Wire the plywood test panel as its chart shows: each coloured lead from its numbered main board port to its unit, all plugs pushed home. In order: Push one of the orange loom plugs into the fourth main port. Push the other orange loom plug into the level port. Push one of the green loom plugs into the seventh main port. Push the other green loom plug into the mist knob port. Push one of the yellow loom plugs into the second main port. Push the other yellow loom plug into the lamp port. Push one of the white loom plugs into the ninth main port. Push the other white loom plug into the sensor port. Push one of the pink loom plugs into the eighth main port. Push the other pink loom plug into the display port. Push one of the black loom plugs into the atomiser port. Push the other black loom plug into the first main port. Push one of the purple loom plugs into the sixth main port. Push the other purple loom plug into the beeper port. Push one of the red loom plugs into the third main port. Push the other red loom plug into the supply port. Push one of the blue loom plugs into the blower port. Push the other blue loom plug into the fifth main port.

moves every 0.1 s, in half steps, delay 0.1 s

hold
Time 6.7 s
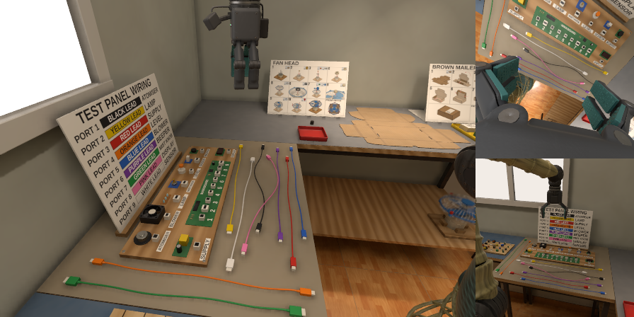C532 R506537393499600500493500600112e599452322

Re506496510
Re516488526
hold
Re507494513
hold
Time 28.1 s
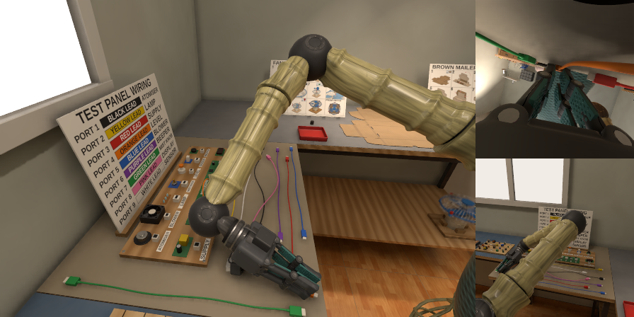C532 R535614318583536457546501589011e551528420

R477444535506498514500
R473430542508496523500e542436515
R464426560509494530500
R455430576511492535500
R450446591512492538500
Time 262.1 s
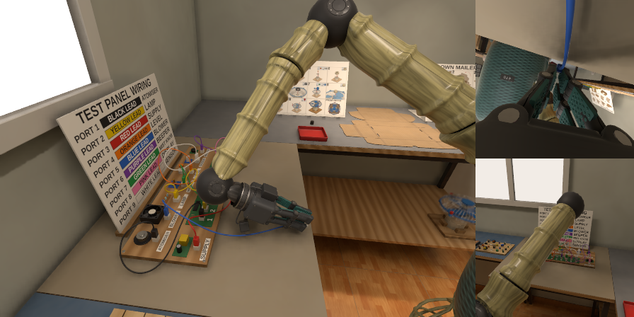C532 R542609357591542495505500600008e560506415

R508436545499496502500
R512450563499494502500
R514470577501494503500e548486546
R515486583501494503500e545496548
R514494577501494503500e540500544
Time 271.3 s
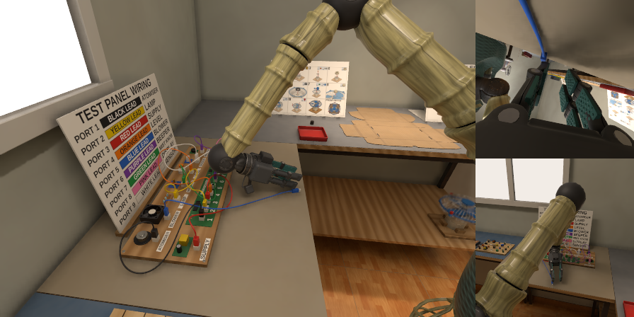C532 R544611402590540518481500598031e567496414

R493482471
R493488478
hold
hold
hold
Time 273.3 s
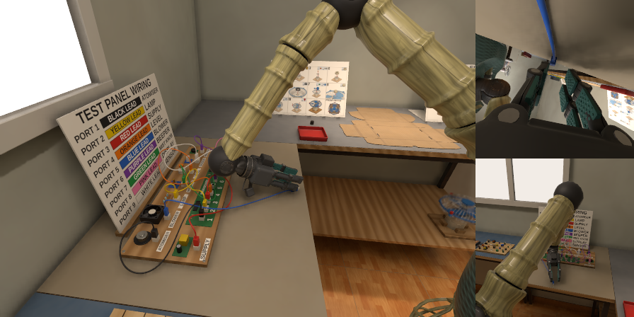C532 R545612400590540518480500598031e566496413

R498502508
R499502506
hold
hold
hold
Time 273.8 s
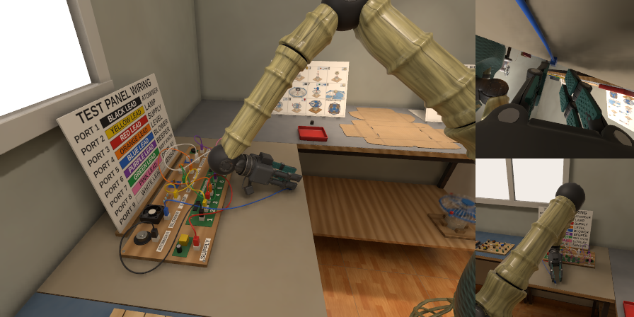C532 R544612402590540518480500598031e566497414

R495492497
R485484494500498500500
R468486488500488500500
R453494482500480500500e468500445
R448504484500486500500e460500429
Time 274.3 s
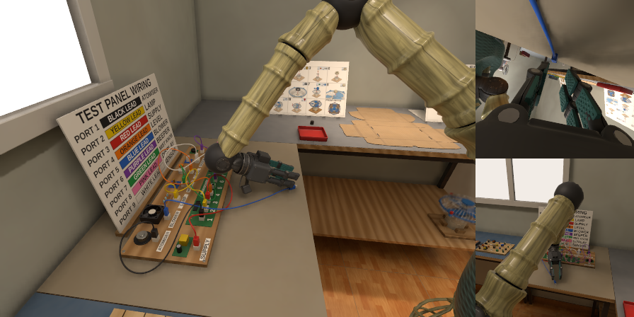C532 R541610401589541522476500597031e565496411

R453508491e465510450
R471512496
R489516499
R496512498
R499508497
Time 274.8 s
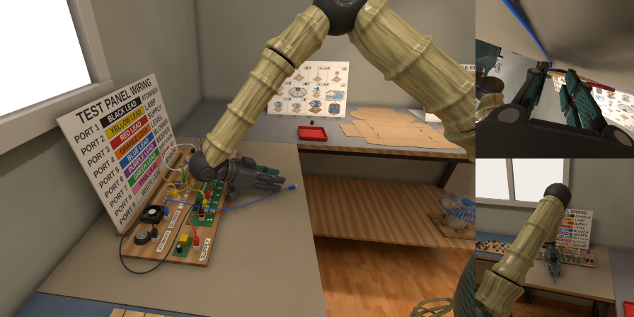C532 R531613399587540527470500595031e557499401

hold
R502502501
R501500503
R499500506
R498500508
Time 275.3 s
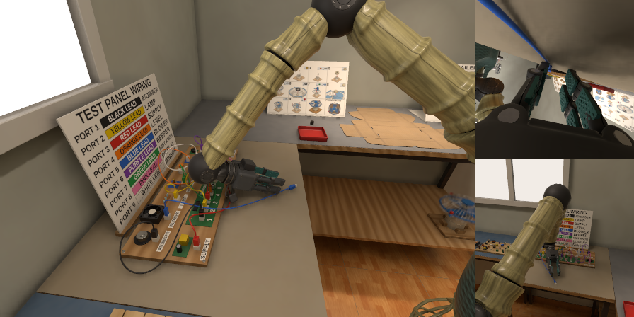C532 R531614399587540527470500595031e557500401

R498500508
hold
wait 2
R500502500
R500504500
hold
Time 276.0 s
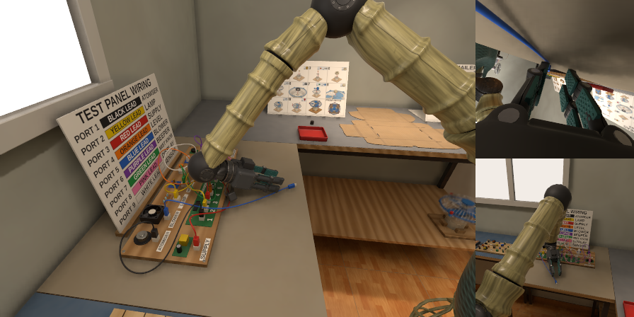C532 R530614400587540527470500595031e557500401

hold
R499502502
R499502506
R498502508
R498502508
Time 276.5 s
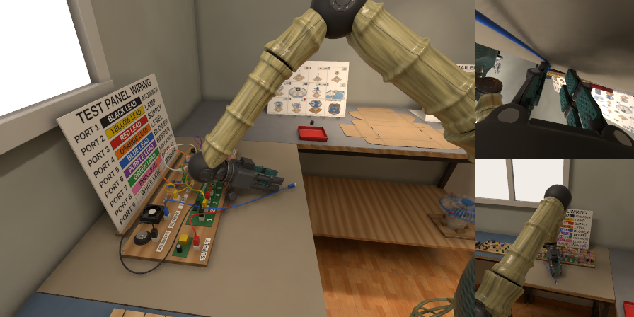C532 R530614401587540527470501595031e557500401

hold
hold
hold
R499494502
R502486501501498503485
R516482495502496513500
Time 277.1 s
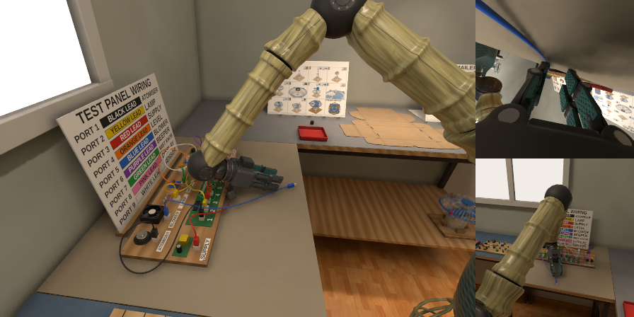C532 R530613402587540527470501595030e557500402

R531482489501496523500
R537488486500496530500e557442516
R534498486498496529500e554452517
R520508492500496518500e529476509
R506512497
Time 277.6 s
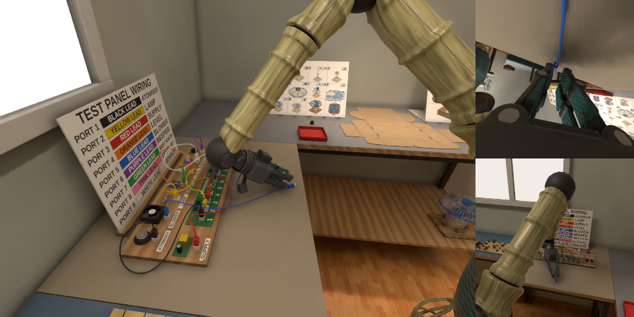C532 R538611399576558531467493594016e568488404

R498514499
R500510500
hold
hold
R500500500500500500484
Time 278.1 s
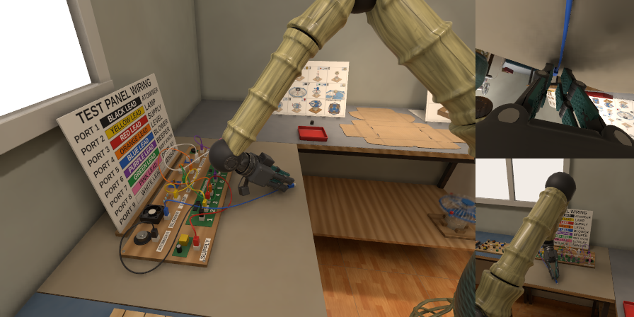C532 R538613399575559531467493594016e569488404

hold
hold
hold
hold
hold
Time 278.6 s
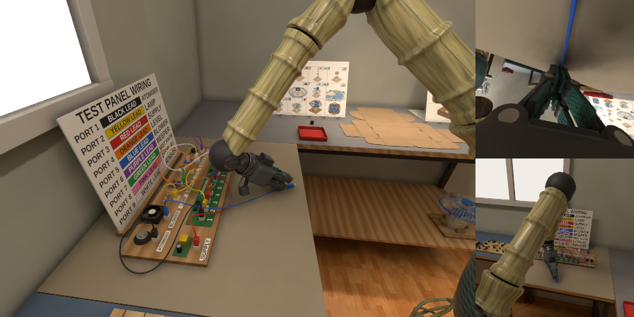C532 R538613399575559531467493594002e569488404

R498498504483500498500
R498496508464500495500
R501496512449500494500
R501496512441498492500e541544610
R498496512437496491500
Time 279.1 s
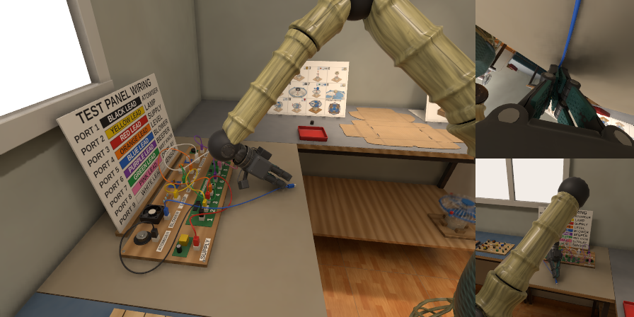C532 R538613401577562514466521591002e573491417

R500500513432494491500
R499502511434494492500
R500502509437492491500
R498502508439490491500e514572564
R498504508443490492500e508572554
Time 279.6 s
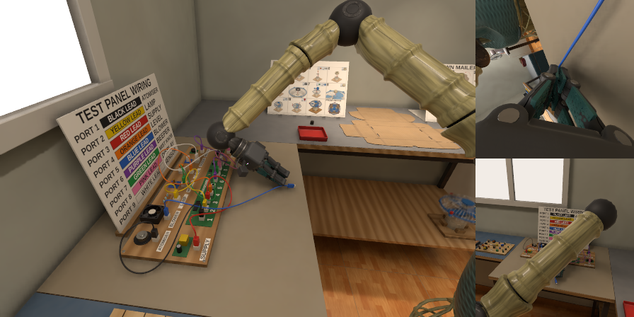C532 R537612404582555484464572559002e582508442

R499508506446488492500e501568541
R499508502452488493511
R498506499471494496500
hold
hold
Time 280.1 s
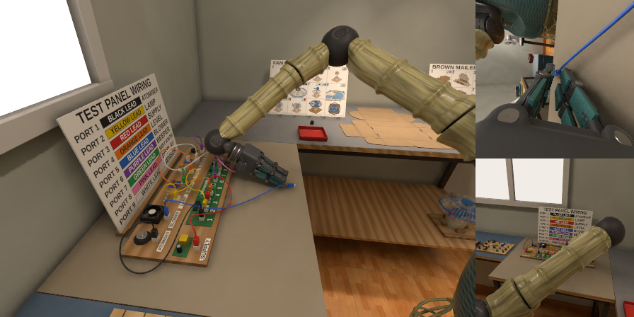C532 R537614406587541472465591523013e582524452

R501498498504500500500
R502496496521504502500
R503492495540510505500
R503488490554512506500
R501490489562512508500
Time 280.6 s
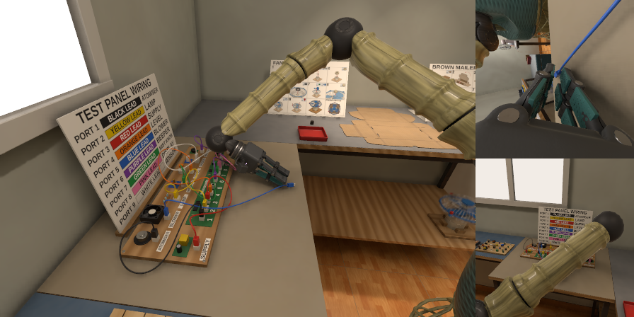C532 R537613405584549476464583543013e583519449

R501494489564510507500e489428440
R501494489564510507500e482432432
R501498489566508508500e475434419
R500500487568504509500e465436403
R499504484572502509500e453440383
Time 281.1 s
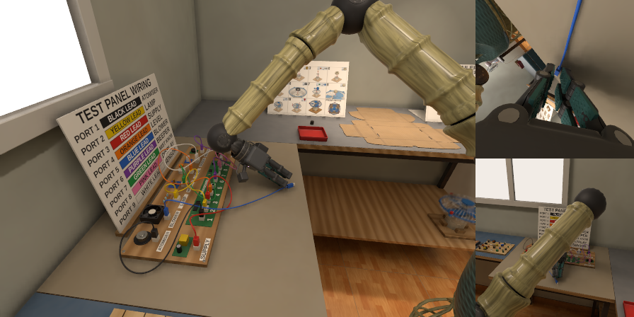C532 R538612402579561503467539586013e578500432

R501504485572502509521e450448372
R501498489546500506500
R500490496516500499500
R504480505505500491500
R508474506506500480500
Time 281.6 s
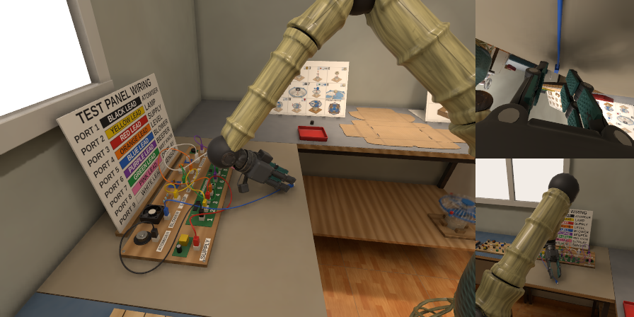C532 R538611400577557527467500595034e570489408

R513478505509498475500
R519490508510498473500
R515496510505500482500
hold
hold
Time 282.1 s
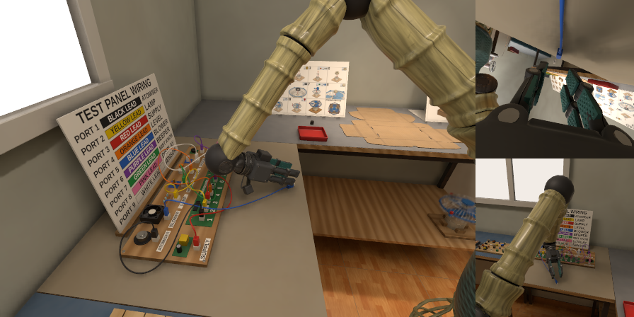C532 R541608402586541530467500594034e565491403

hold
hold
hold
hold
hold
R507508495502488496480
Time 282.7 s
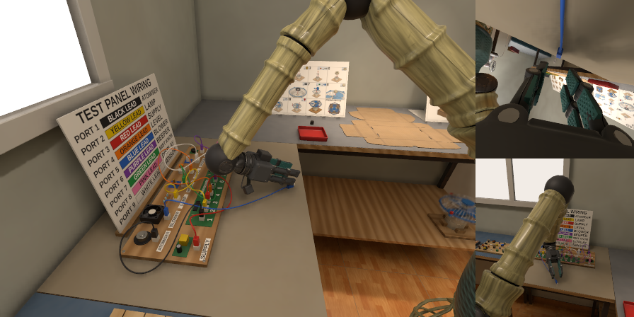C532 R541608402586541530467500594034e565491403

R513514489504478493500e483506480
R508514489503484495500e485508485
R503510495
hold
hold
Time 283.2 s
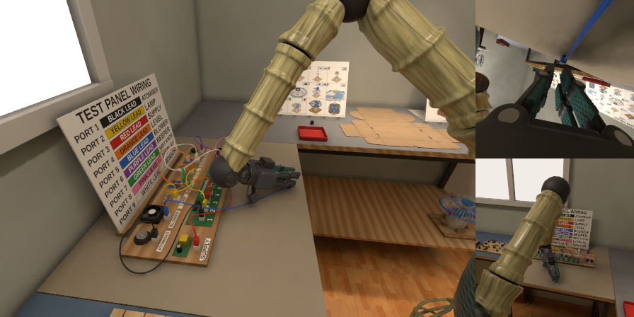C532 R543611400584537540457500590014e562492400

R501500498
hold
hold
hold
R501502498
R501504498
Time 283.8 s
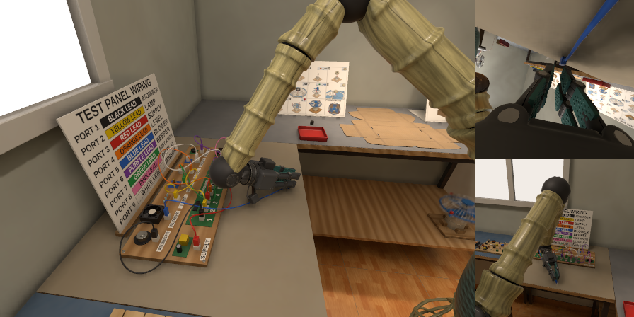C532 R543611400584537540457500590014e562493400

R501504498
R500504500
hold
hold
R499502502
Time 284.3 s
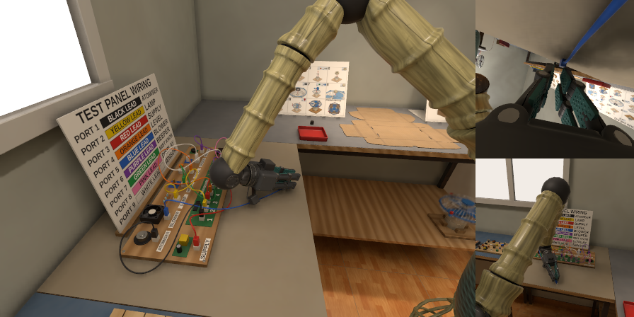C532 R543612400584537540457500590014e561493400

R498502504
R497502505
R497502505
R497504505
R498504504
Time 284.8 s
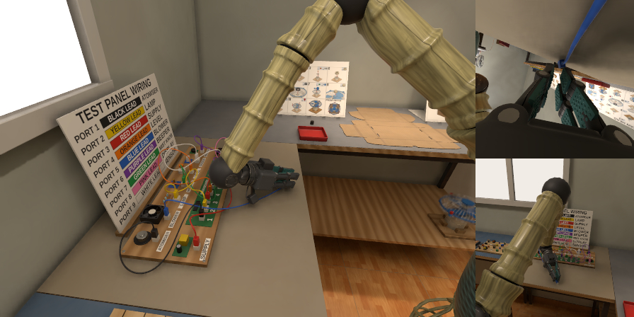C532 R543612401584537540457500590015e561493400

R499504502
hold
hold
hold
hold
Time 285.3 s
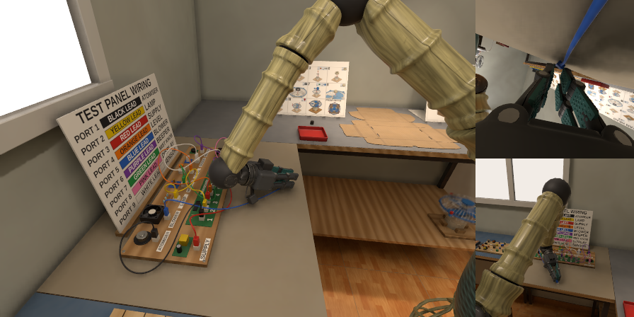C532 R542613402584537540457500590014e561494400

R500502500
R499504502
hold
hold
R500500500500500500496
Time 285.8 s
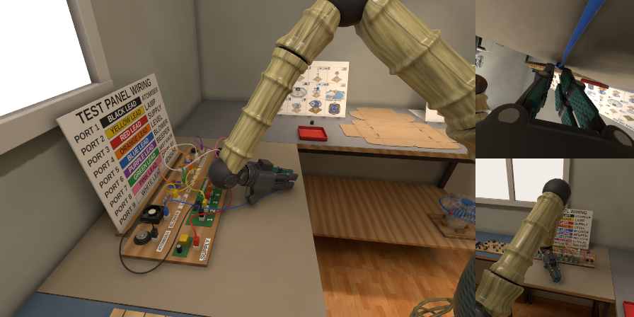C532 R542613402584537540457500590014e561494400

hold
hold
R501502498
R501506498
R500508500500500500497
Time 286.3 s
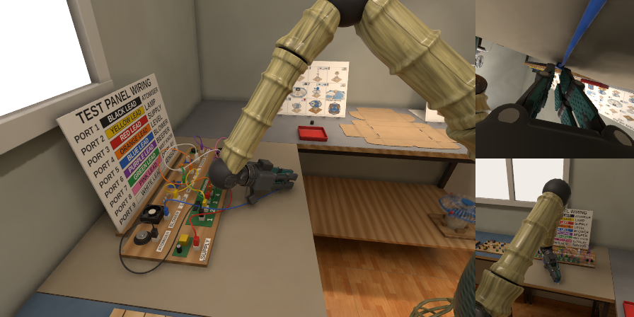C532 R542614402584537540457500590012e561495400

R500508500
R500508500
R500508500
hold
hold
R500504500
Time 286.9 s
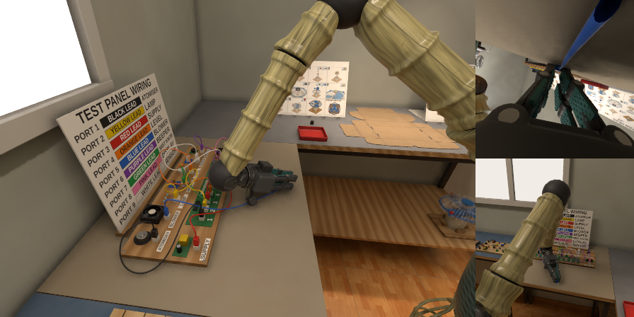C532 R542615402584537540457500590012e560496400

R500502500
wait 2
R500502500499500502494
R500502500500500500494
R500502500500500500494
hold
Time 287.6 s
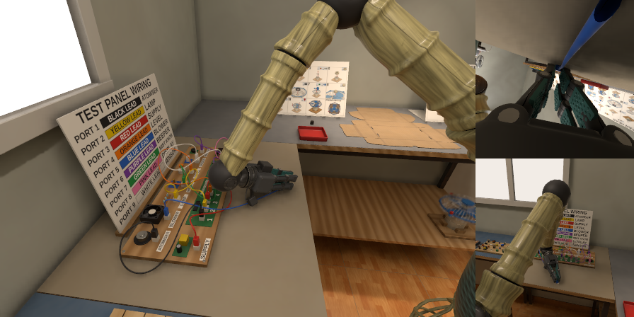C532 R542615402584537540457500590011e560495400

hold
hold
R493482501499500506500
R485460499498502512500e533468511
R481444497496508525500e556450523
R479444500495512536500e573440529
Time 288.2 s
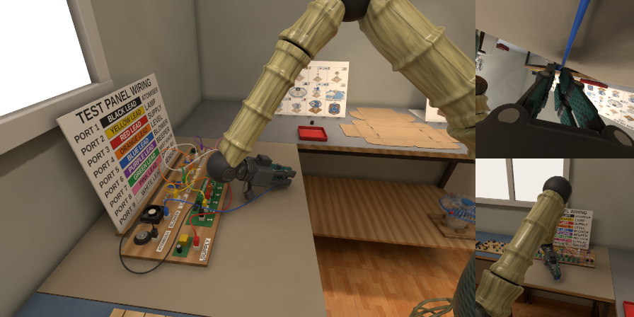C532 R540609402582543538458498591011e563492401

R469444499493514544500e582438532
R457448495492514550500e586444534
R446462494492516554500e579454535
R440476493491516556500e572466536
R437490491490516558500e565476536
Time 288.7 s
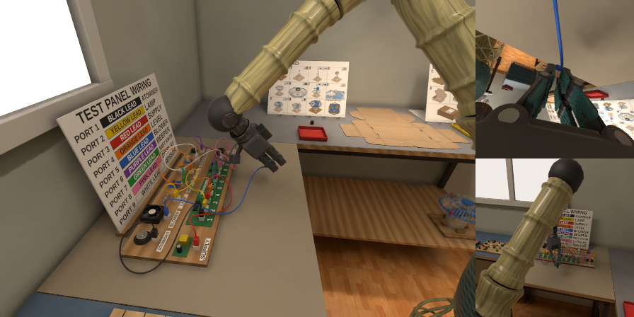C532 R529596401558578524474490596011e584477409

R437498491492518559500e561482534
R437500491492518559500e557484533
R435502491492516559500e552486530
R433506490492516559500
R436510489490516558500
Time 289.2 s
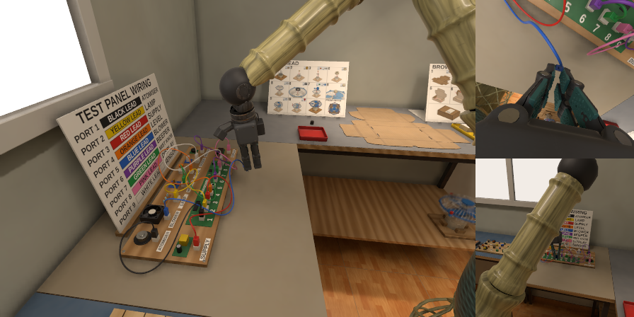C532 R511595398512599511496490599011e599472418

R439514491491516556500
R445520493493514553500
R450526496493512544500
R456530497496510534500e480492465
R466532500499506520500e470500471
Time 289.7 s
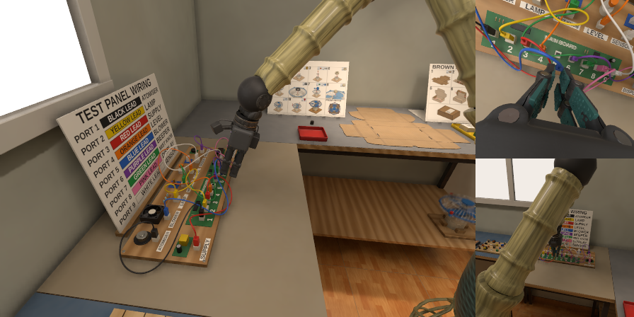C532 R495600397468595504512500599011e604468416

R477530501500502509500e469506481
R484520501e476506490
R493514501e485506494
R497506501e492504498
R497502501e496502500
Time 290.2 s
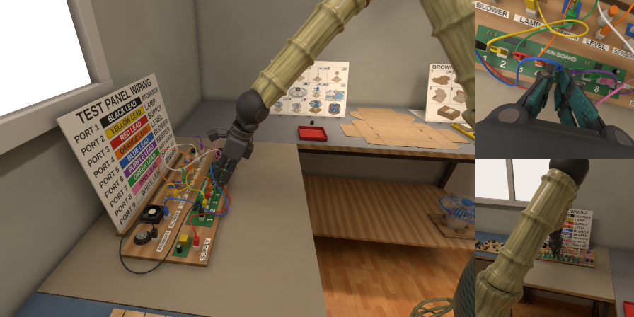C532 R490606397462593504513501599011e597469411

Re498500499
hold
hold
R507504499
R512508502
R509510500
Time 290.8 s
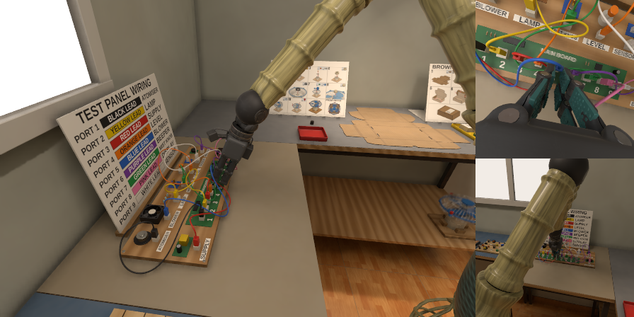C532 R491606397462593504513501599011e597469411

R503510499
hold
R498502499
R493500496
R488500493
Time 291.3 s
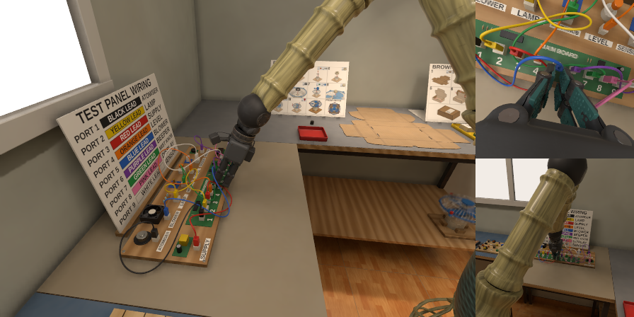C532 R491608397462593504513501599011e596469410

R486500493
R488500493
R487502495
R494502499
R506498501
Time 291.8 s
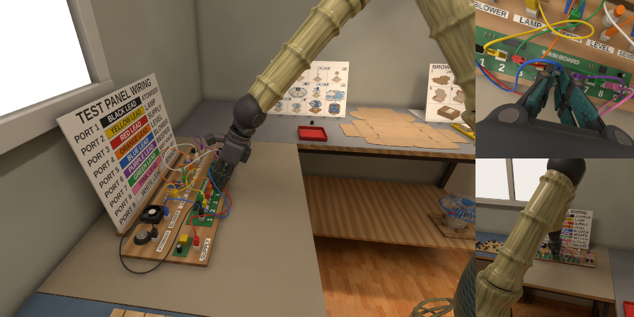C532 R488608396462593504513501599011e593470409

R512498504
R509500505
R504500502
hold
hold
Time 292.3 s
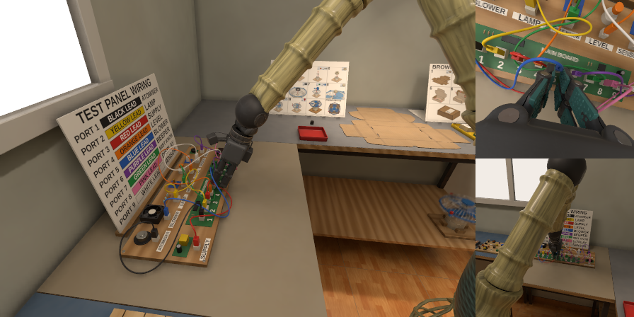C532 R490608397462592504513501599011e595470410

hold
R500504500
R500510500
R500514500
R500520500
R498524499
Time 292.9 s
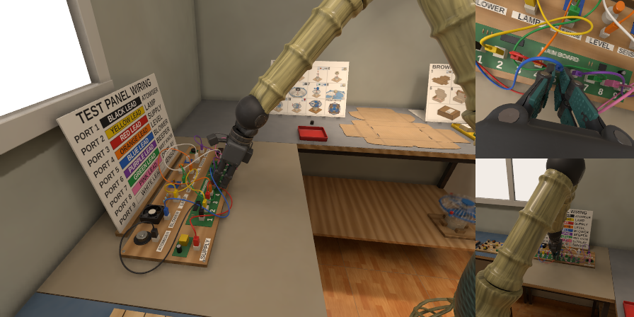C532 R490609397462592504513501599011e594470409

R498522499
R500512500
R500504500
R500498500
R500496500
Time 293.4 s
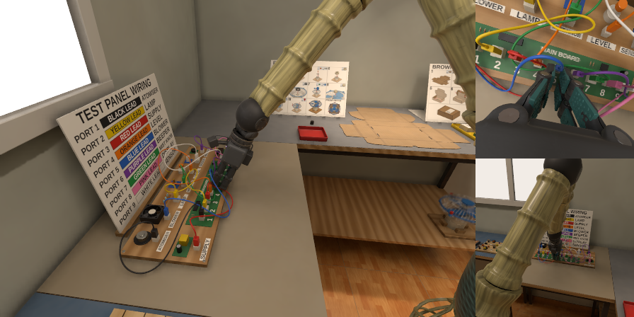C532 R490610397461592504513501599011e593470407

hold
hold
R501500498500500500500
R501502498500500500510
R501502498500500500507
hold
